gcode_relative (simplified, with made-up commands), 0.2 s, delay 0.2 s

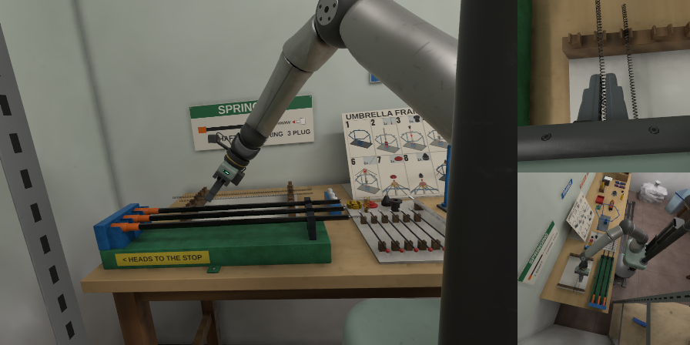R 486 522 64, -2 65 -76, 100 3 1, 4. Camera -229 264 289, 96 15 -22, 13 -99 -9

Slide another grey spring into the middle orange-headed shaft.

G91 G1 X-13.6 Y-39.2 Z17.4 A-0.1 B0.4 C0.0 S0.1
